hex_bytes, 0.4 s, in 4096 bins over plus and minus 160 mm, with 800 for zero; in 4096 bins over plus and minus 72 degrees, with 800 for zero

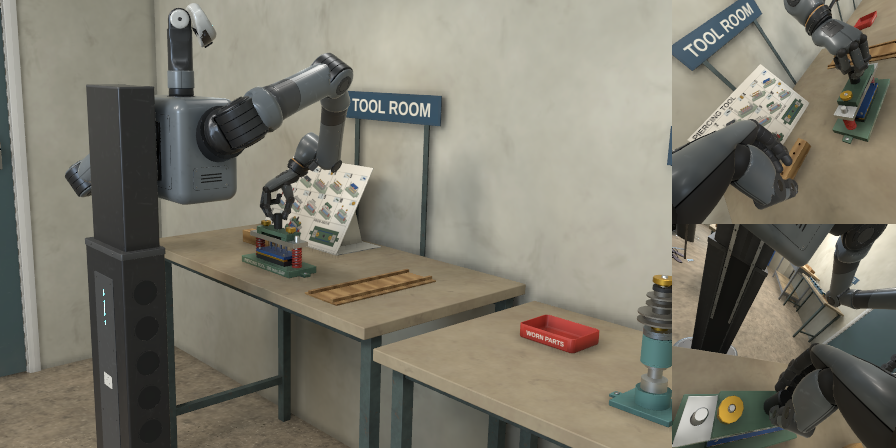R -165 436 2227, 1 100 0, -99 1 -11, 18, tips 17 26 123, 25 60 125, 6 61 125, -13 40 66. L -371 377 2446, 0 100 0, -98 0 -21, 18, tips 17 -29 124, 25 -64 125, 6 -64 125, -13 -40 67. Base. Camera 1393, 0 20 98, 100 -1 0

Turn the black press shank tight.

7E78067FD7F97FED05F9680D8437E67FF7D27EA8007DF7E97FF8017DF800800800800800800D08800800800800800800800800800800800800800800800
